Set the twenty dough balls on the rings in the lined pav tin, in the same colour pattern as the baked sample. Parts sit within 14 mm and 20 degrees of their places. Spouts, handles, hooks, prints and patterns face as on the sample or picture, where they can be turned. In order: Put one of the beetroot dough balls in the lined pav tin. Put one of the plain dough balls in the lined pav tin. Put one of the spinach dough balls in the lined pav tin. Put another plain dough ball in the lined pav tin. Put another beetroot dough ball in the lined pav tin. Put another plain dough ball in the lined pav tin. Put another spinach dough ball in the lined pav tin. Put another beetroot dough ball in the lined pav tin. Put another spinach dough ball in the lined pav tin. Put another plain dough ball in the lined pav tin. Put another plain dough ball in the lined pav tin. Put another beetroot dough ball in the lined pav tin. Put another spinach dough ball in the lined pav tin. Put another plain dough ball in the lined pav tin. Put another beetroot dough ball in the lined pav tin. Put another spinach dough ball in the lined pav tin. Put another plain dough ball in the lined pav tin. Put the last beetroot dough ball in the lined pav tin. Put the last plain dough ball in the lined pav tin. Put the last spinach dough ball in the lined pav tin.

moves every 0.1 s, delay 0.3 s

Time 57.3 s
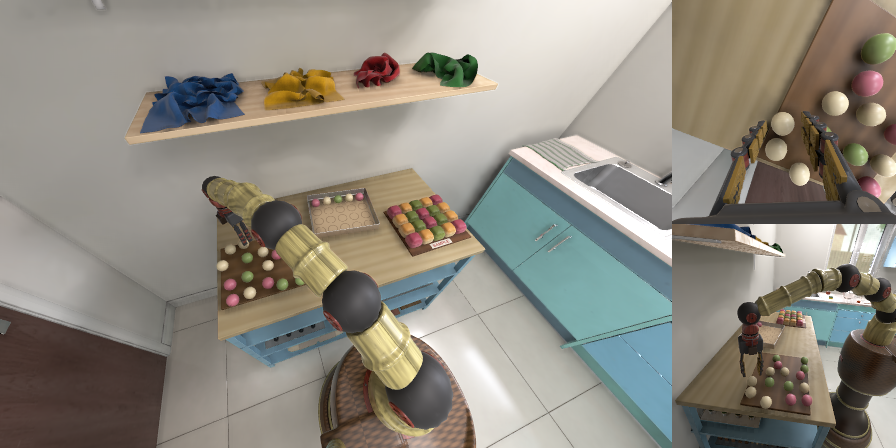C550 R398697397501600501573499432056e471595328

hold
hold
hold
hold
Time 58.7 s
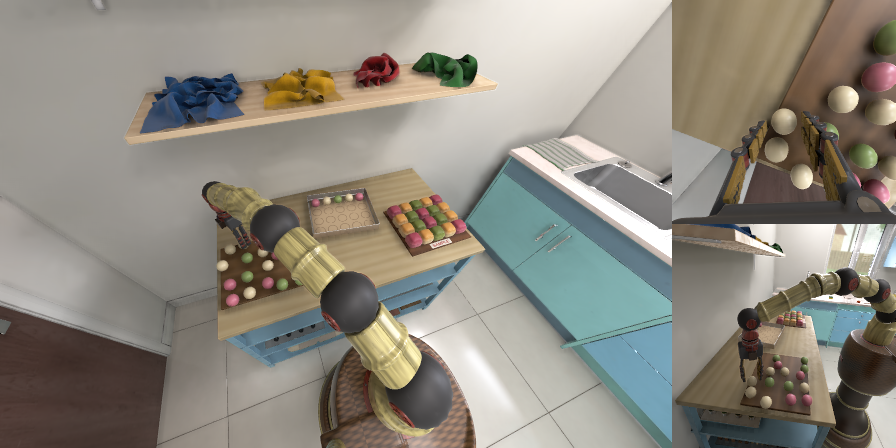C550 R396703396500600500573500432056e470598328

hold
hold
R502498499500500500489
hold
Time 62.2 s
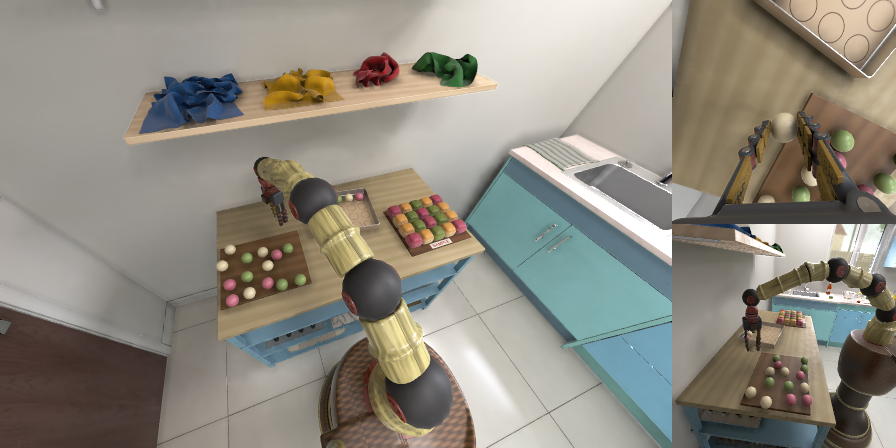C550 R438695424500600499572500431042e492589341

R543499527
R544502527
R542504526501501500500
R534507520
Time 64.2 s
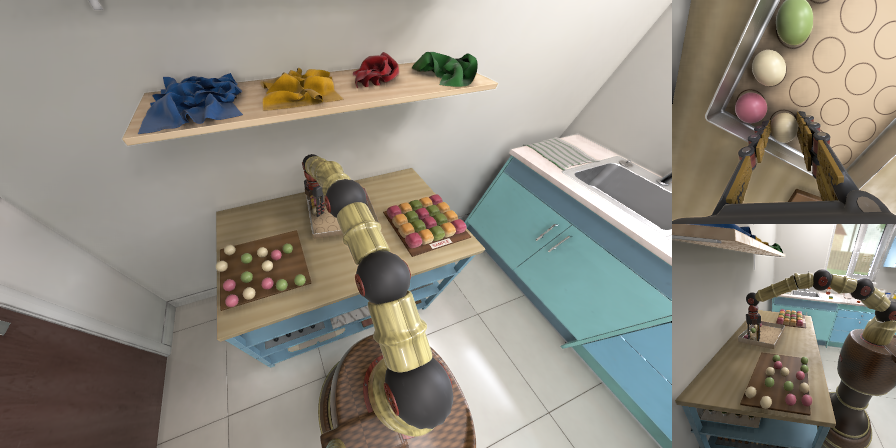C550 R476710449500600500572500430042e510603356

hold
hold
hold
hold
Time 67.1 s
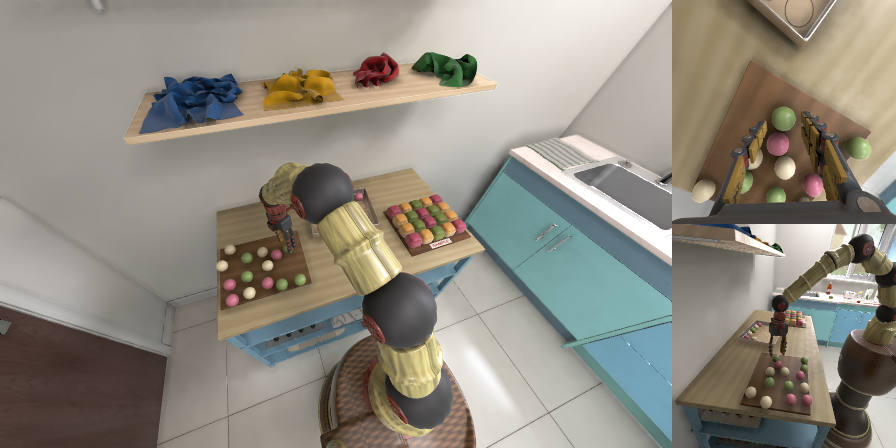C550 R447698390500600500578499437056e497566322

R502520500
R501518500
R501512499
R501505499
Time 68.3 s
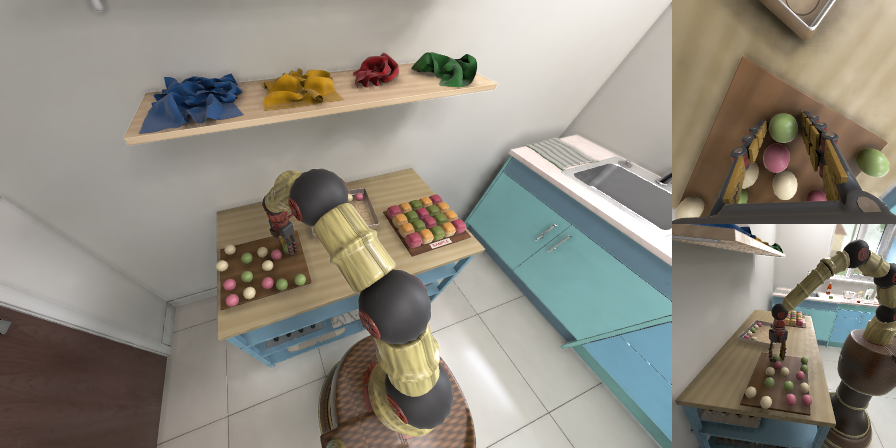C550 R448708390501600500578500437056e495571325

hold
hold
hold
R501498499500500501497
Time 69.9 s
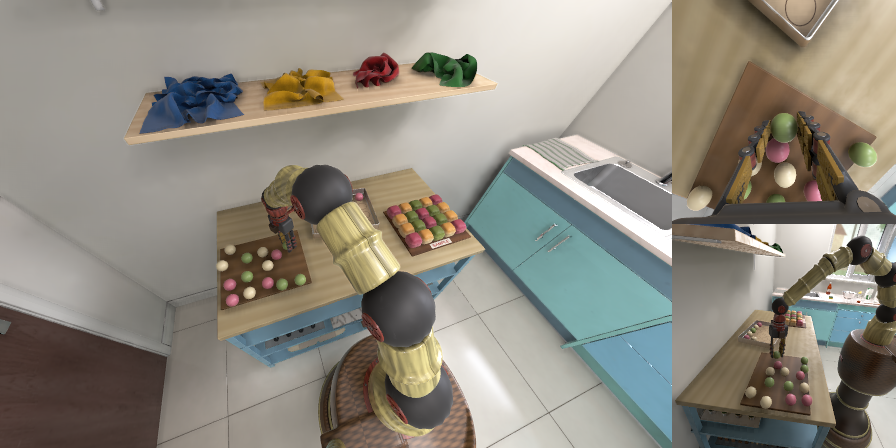C550 R449700392500600500578500437042e497568324

R531497543
R531497541
R531497541
R531498541
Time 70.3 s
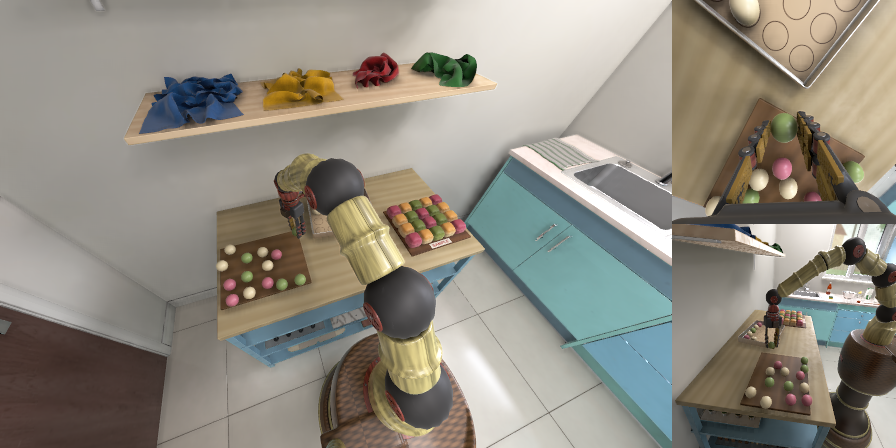C550 R459696407500600499578500437042e503569329

R531498541
R531499541
R531500542
R531502541
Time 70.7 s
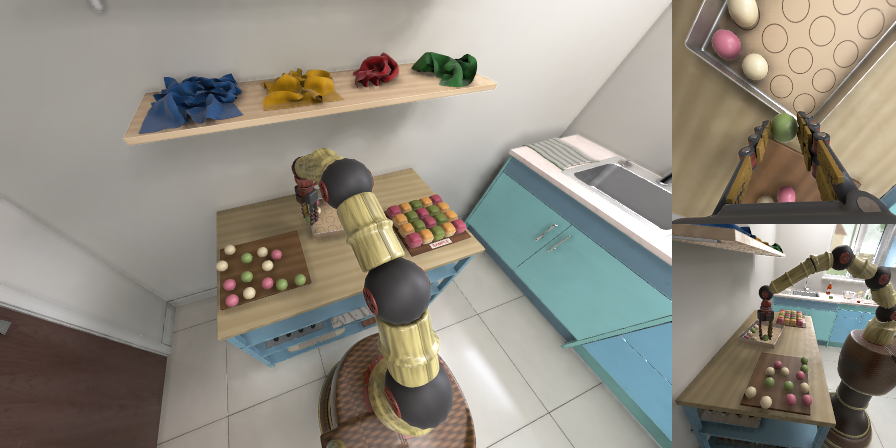C550 R472695426500600499578500437042e508575339

R530504539
R524507531
R517509522
R509507511
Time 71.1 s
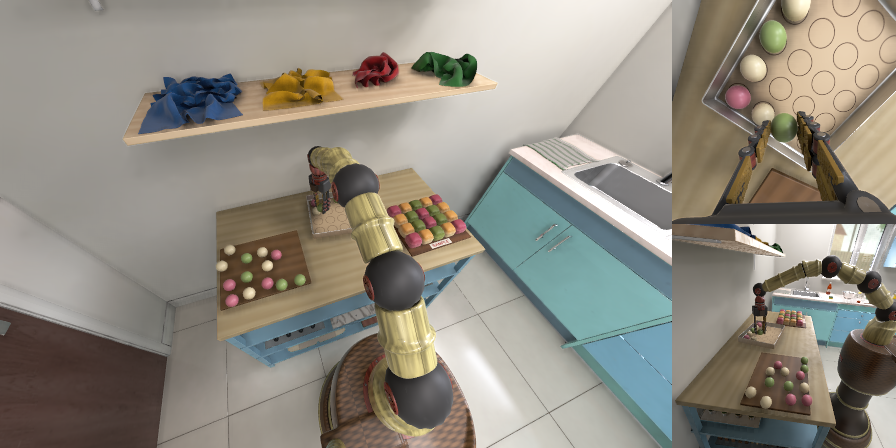C550 R485696444500600499578499437042e514586349

R503503503
R501500498
hold
hold
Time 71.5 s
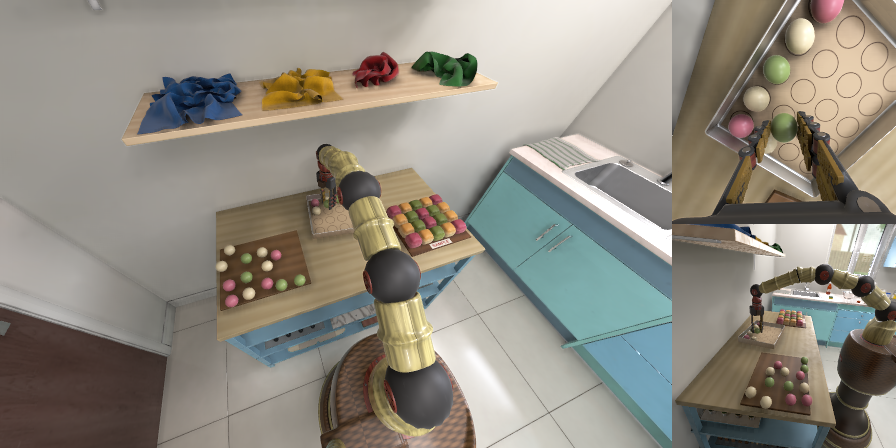C551 R491700452500600499578499437042e517596356

hold
hold
hold
R500499498
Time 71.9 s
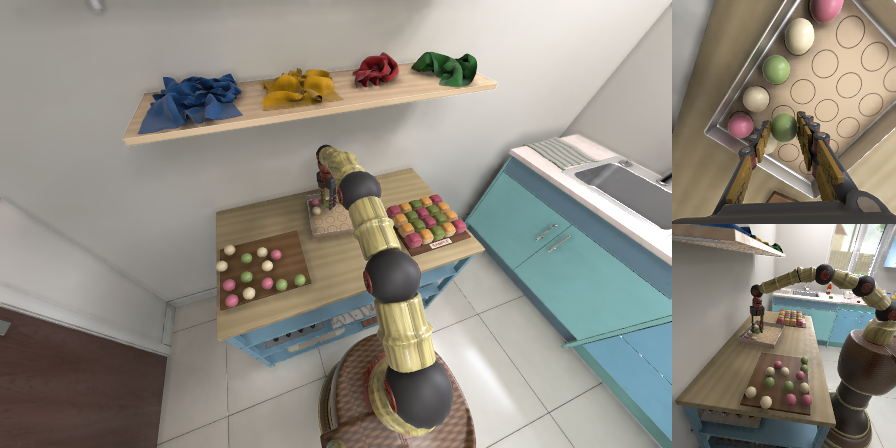C550 R491701453500600500578500437042e518596356

hold
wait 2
R501506499
R501514499
R501519499
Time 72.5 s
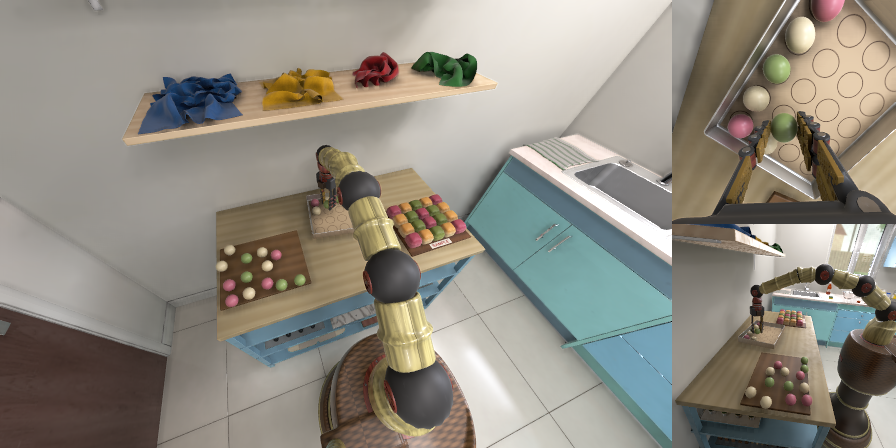C550 R491701452500600500578500437042e517596356

R500517500
R501512499
R501506498500500500509
hold
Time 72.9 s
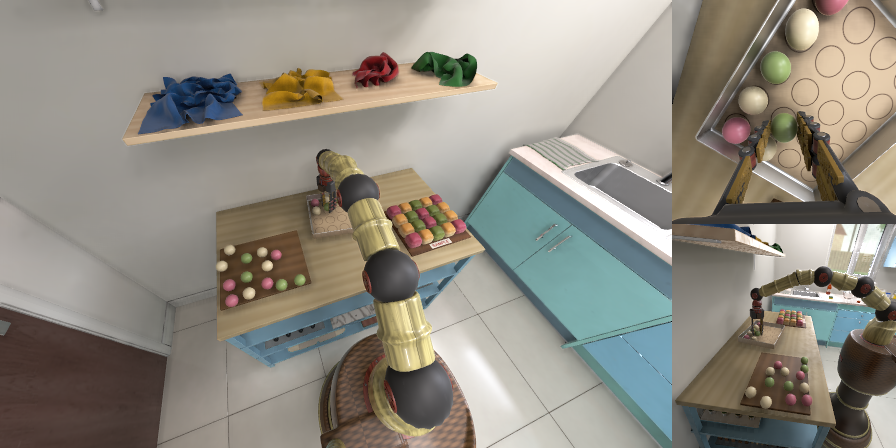C550 R491707453501600500578499437042e517600357

hold
R501499499
hold
hold
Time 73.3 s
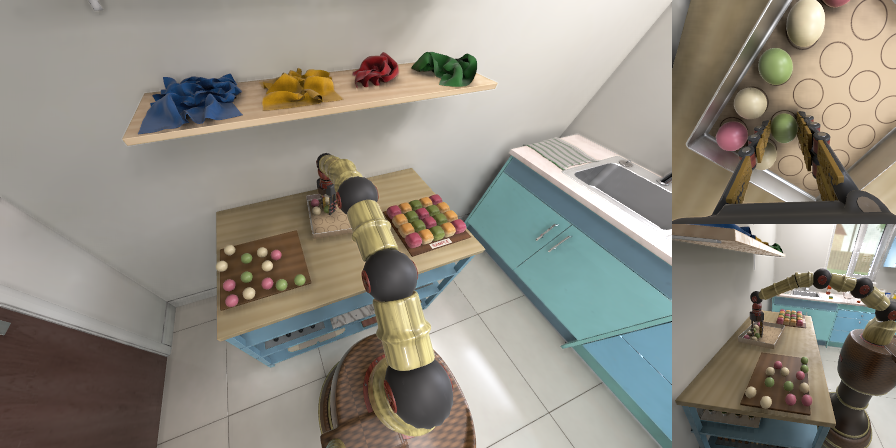C550 R491711453501600500578499437042e517602358

hold
hold
R501490499
R500481498
R498470496
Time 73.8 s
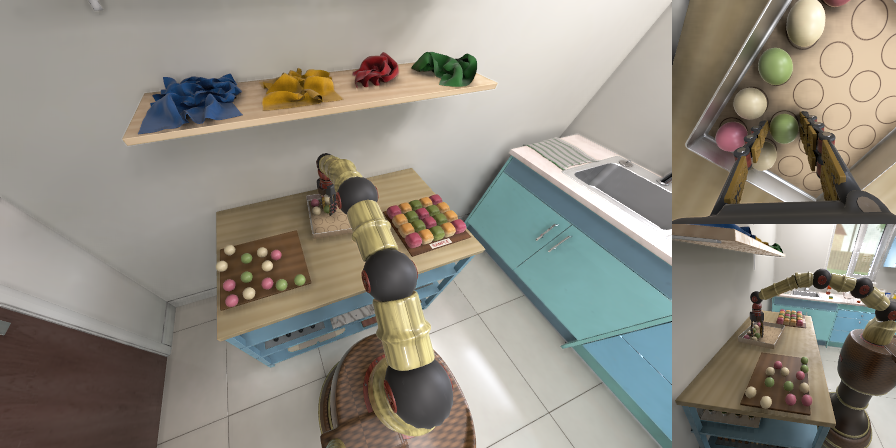C550 R491711453501600500578499437051e517602358

R494467490500501501505
R484472477
R474482464500502500500
R469490458500503499500
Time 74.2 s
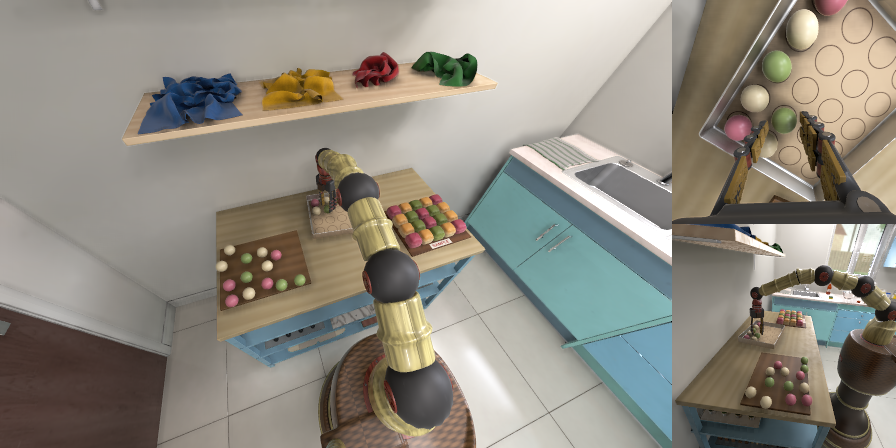C550 R490702452500600500577500437051e517598356

R468494457
R468497457499502500500
R469498458499502500500
R469498458499502500500
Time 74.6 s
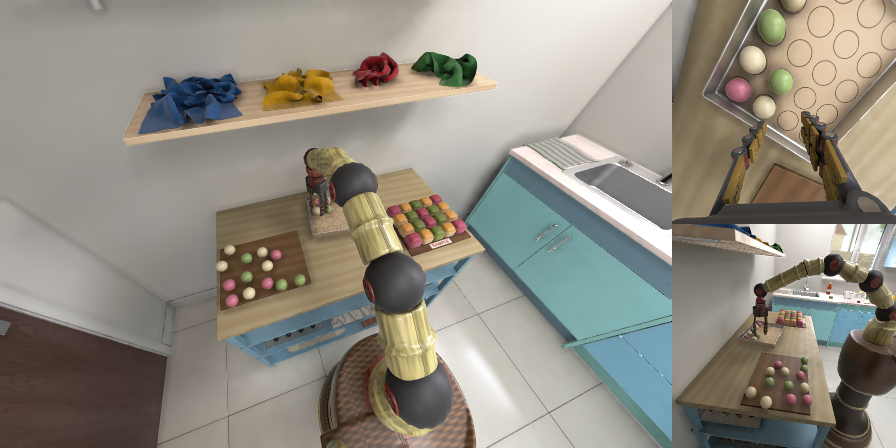C550 R479696437500600501575500434056e513584347

R469498458499502501500
R469498457499503501500
R469498457
R469498458500502500500
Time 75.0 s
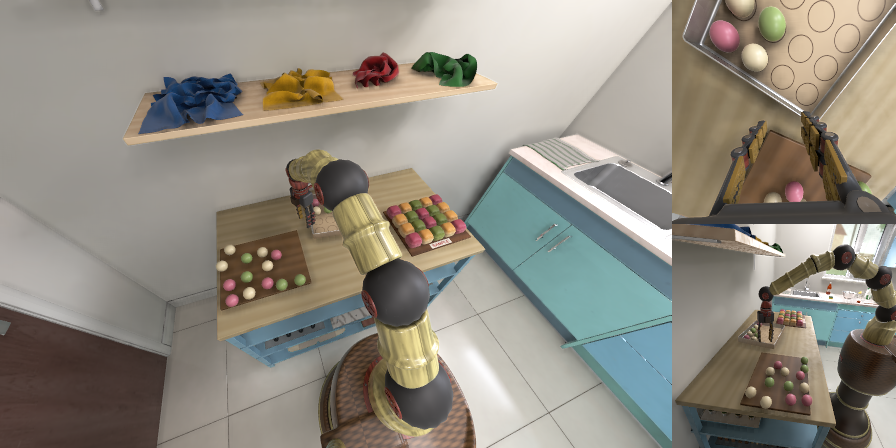C550 R464695419501600500573500432056e506575337

R469499458500502500500
R469499458499502500500
R470501459499502500500
R475503466499502501500
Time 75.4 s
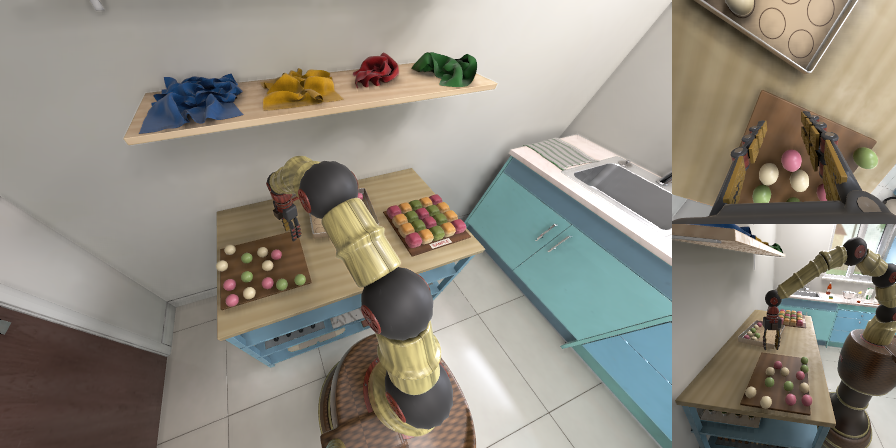C550 R450696400501600501571500429056e500569328

R482504474499502501500
R491503486
R498502494
R501500499
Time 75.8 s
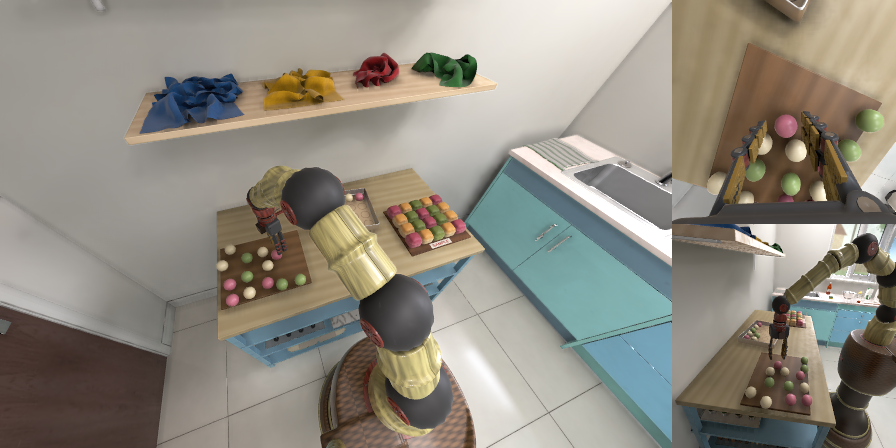C550 R438697385500600500569500427056e494566320

hold
hold
hold
hold
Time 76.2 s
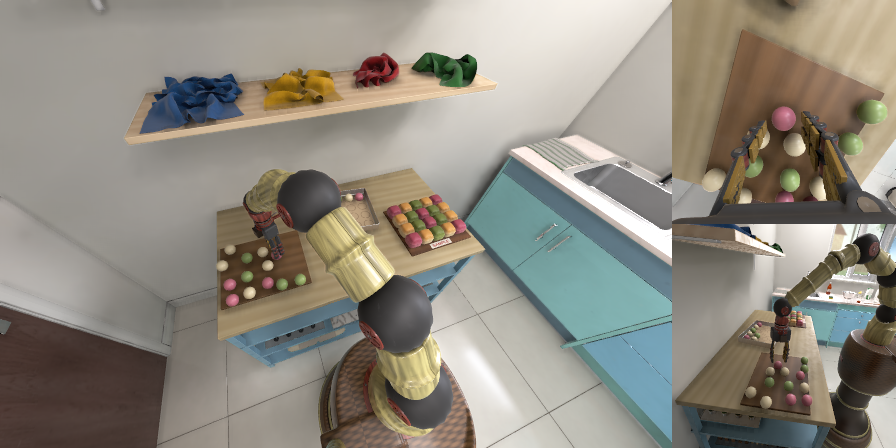C550 R436698382500600499568499427056e492567318

hold
hold
R502498500
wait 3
R501506498
R501515498
R501520499
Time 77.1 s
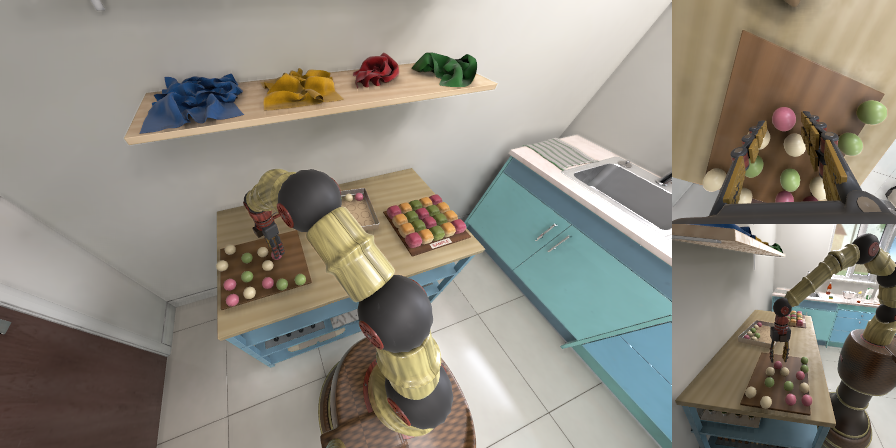C550 R436698382500600499568499427056e492567319

R501517500
R501512499
R502505499
R502500499
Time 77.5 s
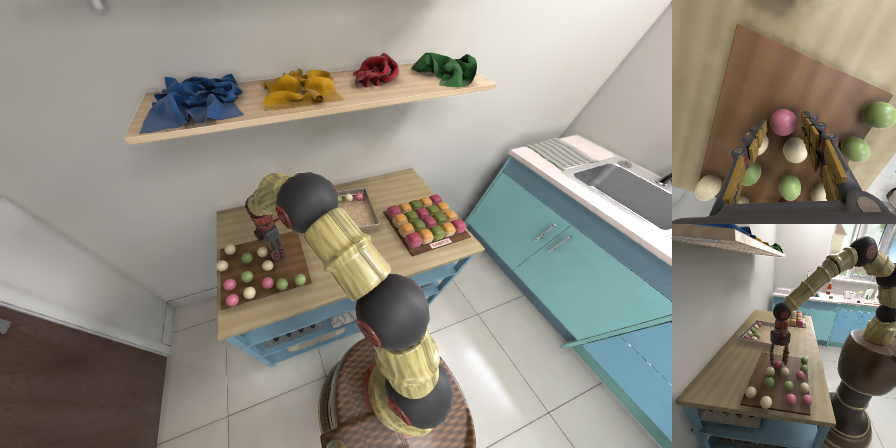C550 R436704382500600499568499427056e491570320

hold
hold
R501498499501500500489
hold
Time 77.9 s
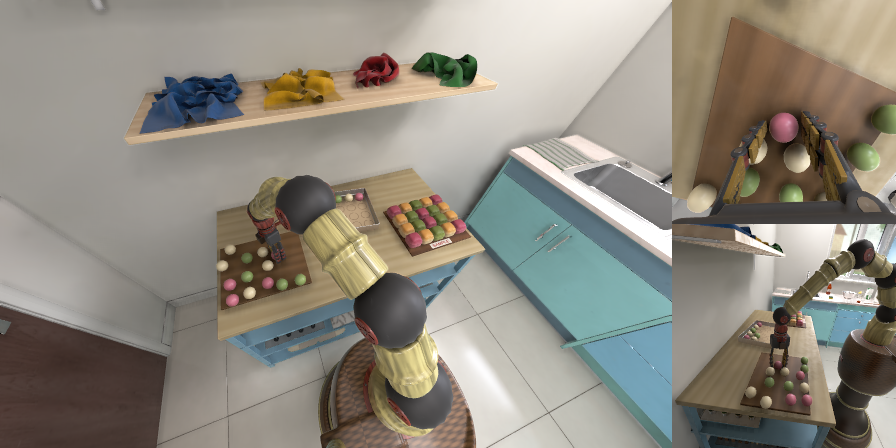C550 R436708382500600499568499427056e490572321

R501498499
hold
hold
hold
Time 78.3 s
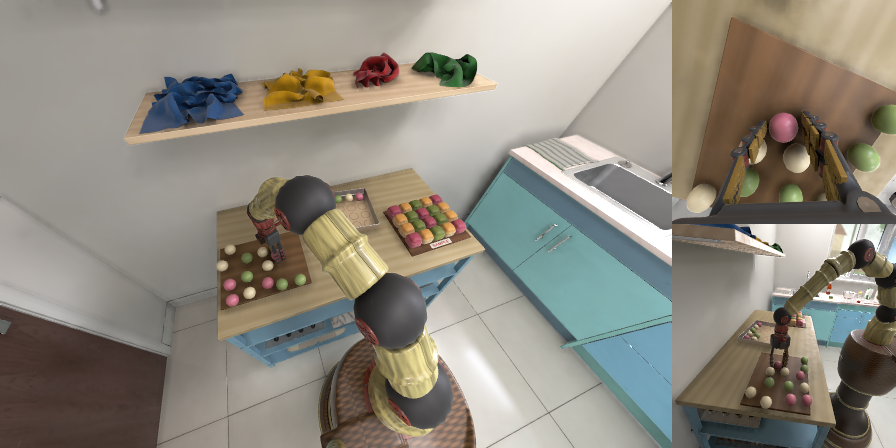C550 R436708382500600500568500427056e490572321

hold
hold
R501498499500500500497
hold
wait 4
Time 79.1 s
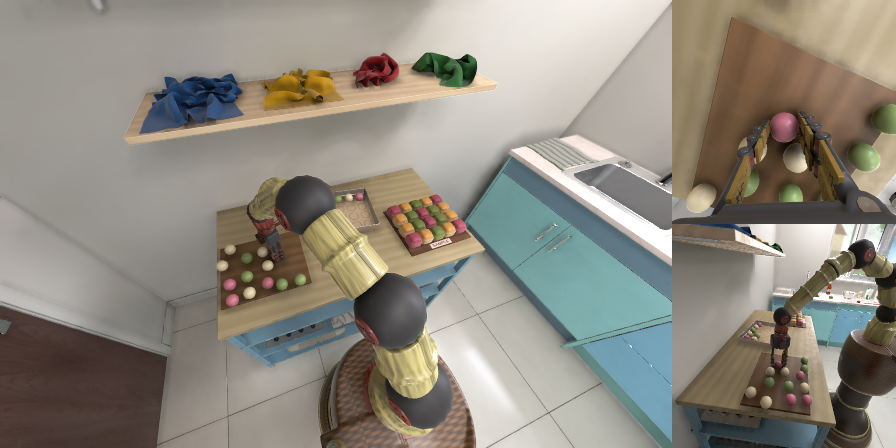C550 R436708382500600500568500427045e490572321

hold
hold
hold
hold
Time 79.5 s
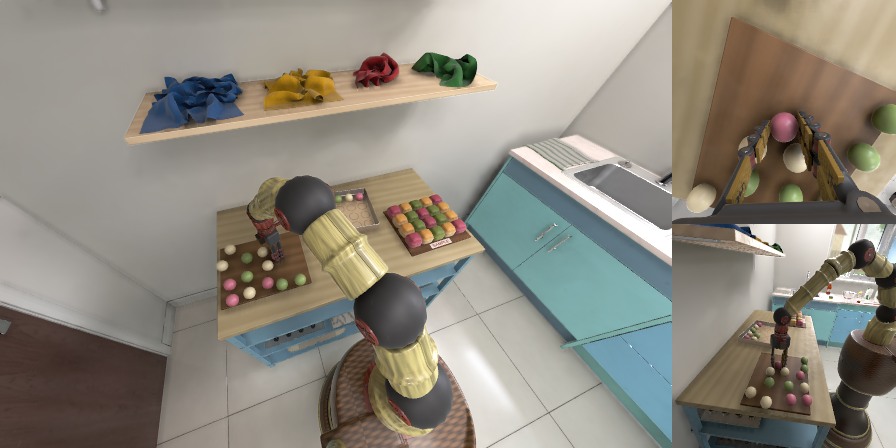C550 R436708382500600500568500427043e490572321

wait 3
R501490499
R502481500
R505472504
R511470510500499500500
R522476522
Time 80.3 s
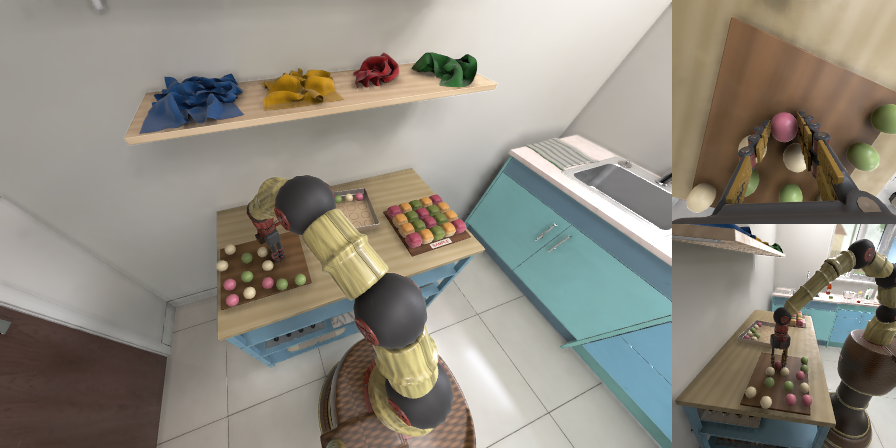C550 R436707382500600500568500427042e490571321

R533488532499498500500
R538495538499498500500
R538497539500498500500
R538497537501498500500
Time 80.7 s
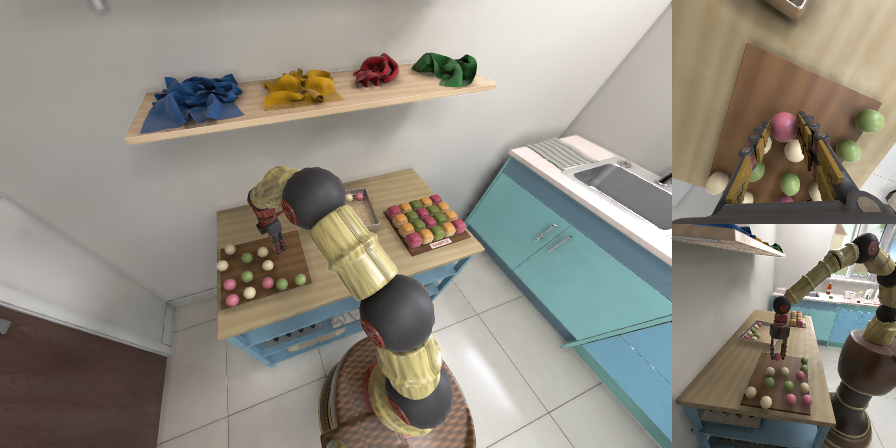C550 R439697386500600501569500427042e495566320

R538497536501498500500
R538498537501498500500
R537498538501498500500
R538499538500498500500
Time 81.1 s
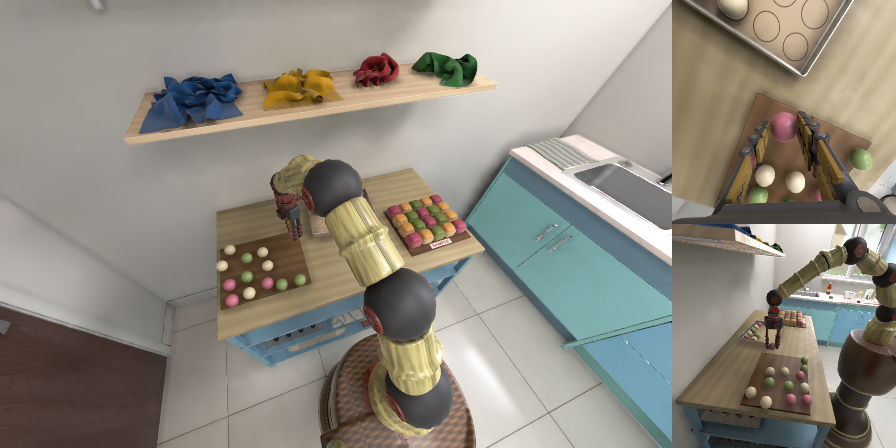C550 R457695404500600499571500430042e503568328

R538498538500498500500
R538498537501498499500
R537498537501498499500
R537499537501498500500
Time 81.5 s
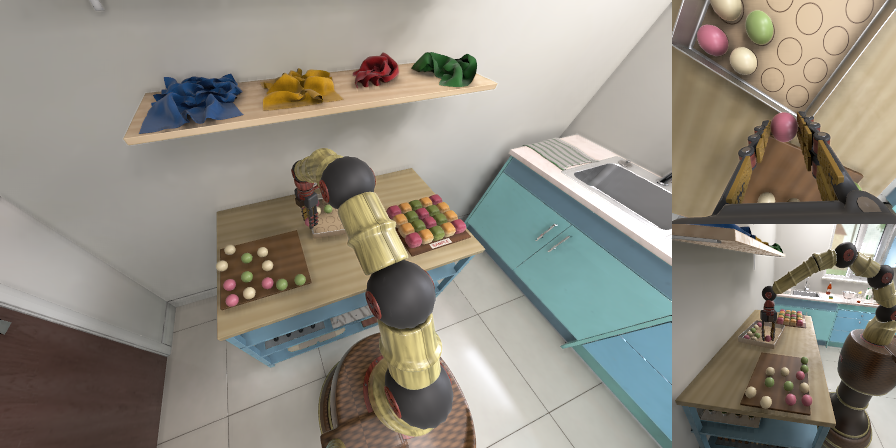C550 R473695421500600499573500432042e510573338

R538499538501498500500
R538501537501498500500
R536504536501498500500
R530508529
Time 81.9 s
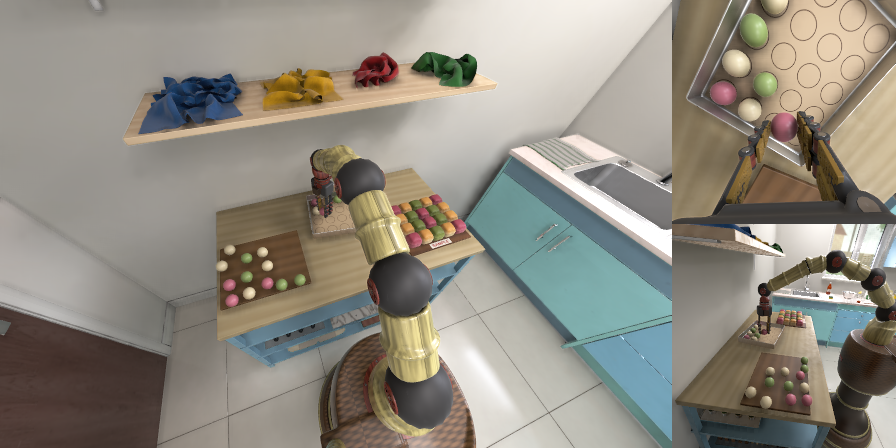C550 R489695438500600499575499434042e517581347

R521510520501499500500
R510507509
R503503502
hold
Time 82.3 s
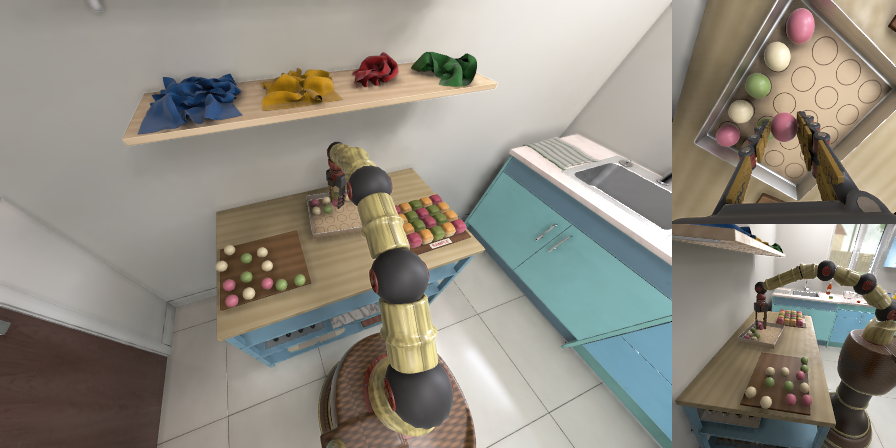C550 R504698453500600499577500436042e524593356

hold
hold
hold
hold
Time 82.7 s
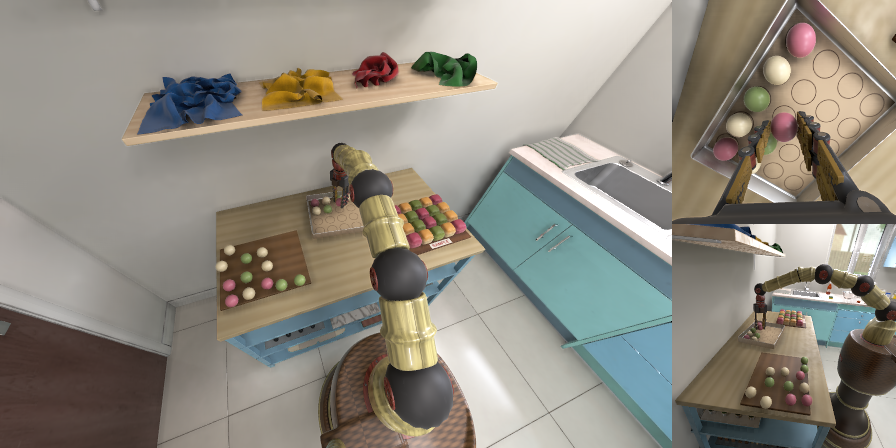C550 R506701456500600500578500437042e525597358

hold
hold
R500498497
hold
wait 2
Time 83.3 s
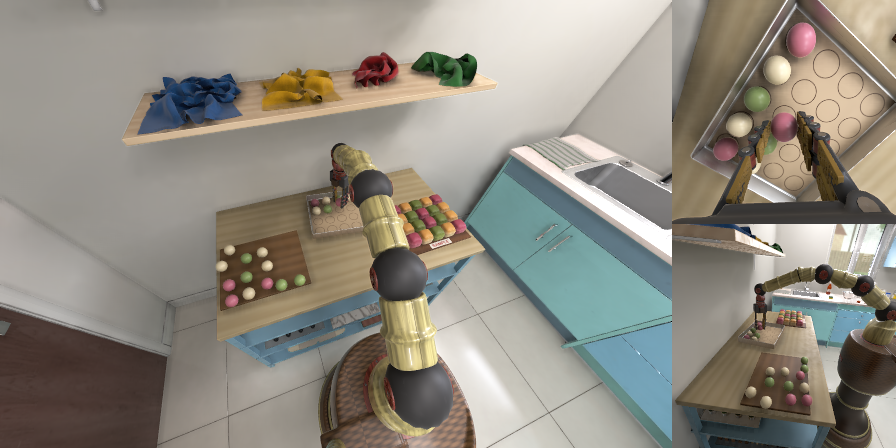C550 R506701456500600500578500437042e525597358

R501506499
R501514499
R501519498
R501518499
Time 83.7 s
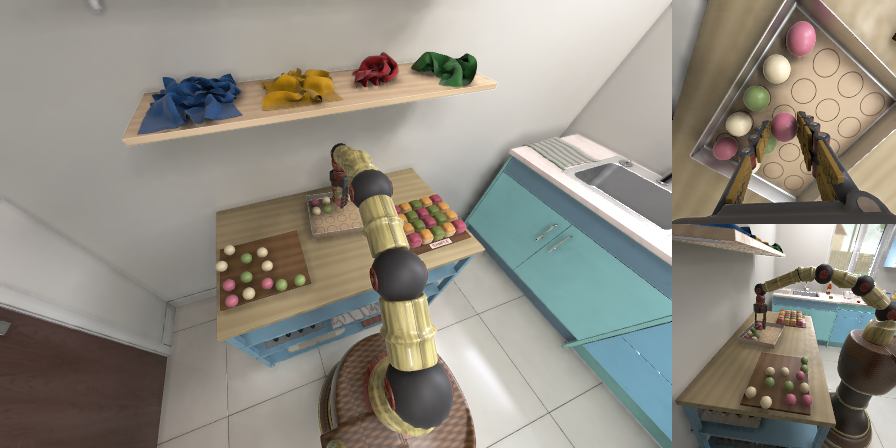C550 R506701456500600500578500437042e525596357

R501512499
R501506498500500500508
hold
hold
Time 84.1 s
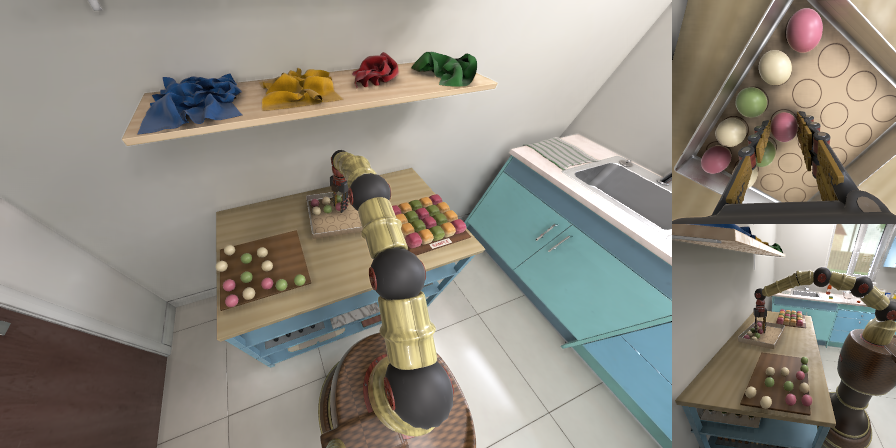C550 R506710455500600500578500437042e525601359

hold
hold
hold
hold
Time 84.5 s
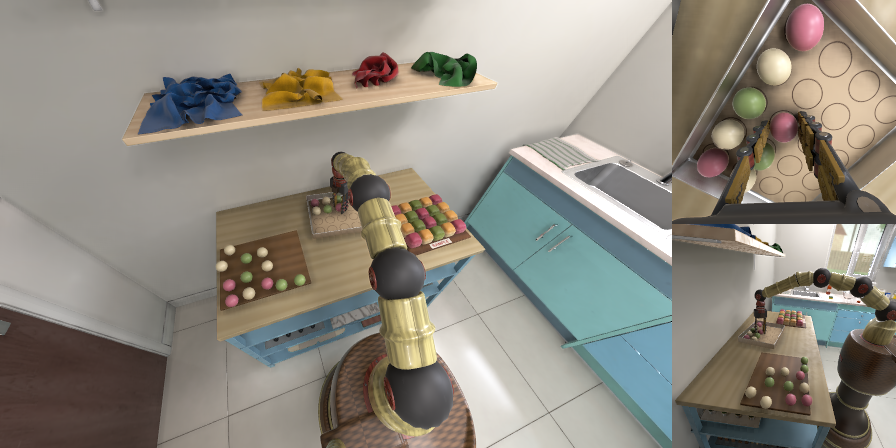C550 R506711455500600500578500437049e525602359

hold
R500490499
R500481498
R499471495
R497467488500500500505
R490472474
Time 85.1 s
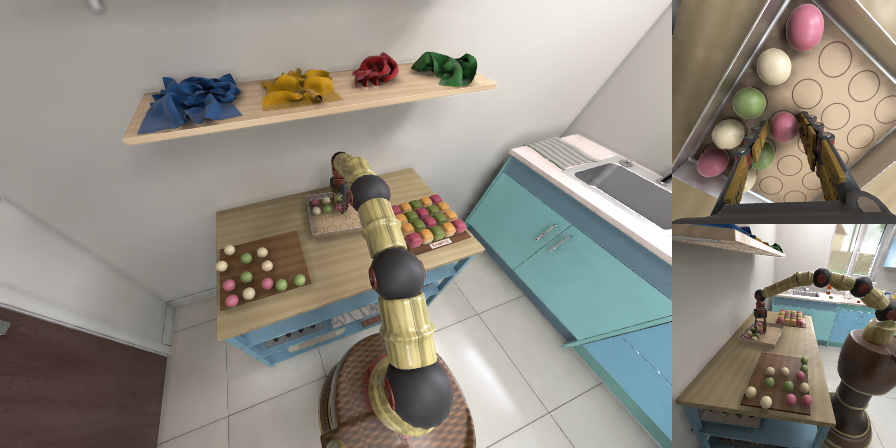C550 R506710455500600499578500437050e525601359

R484481459
R481489451
R480493451
R480498451
